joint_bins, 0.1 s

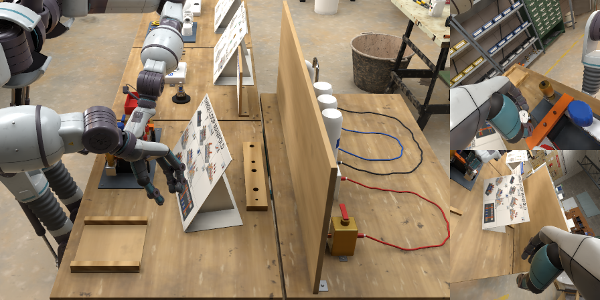R joints 107 108 -95 120 98 -47 -56, 489 -582 336, 38 -30 -88, 57 82 -3, 36, tips 21 30 153, 30 86 155, 5 87 155. L joints 95 31 -116 128 72 -34 -11, 337 -82 107, 1 -1 -100, 32 95 -1, 32, tips 21 -32 153, 29 -82 154, 6 -87 154. Torso joints 543. Base. Camera 608 -1647 1185, 2 83 -56, 100 -2 1

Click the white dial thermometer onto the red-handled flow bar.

128 128 128 128 128 128 128 77 128 128 128 128 128 128 128 128 128 128 128 128 128 128 128 128 35 128 128 128 128 128 128 128 128 128 128 128 128 128
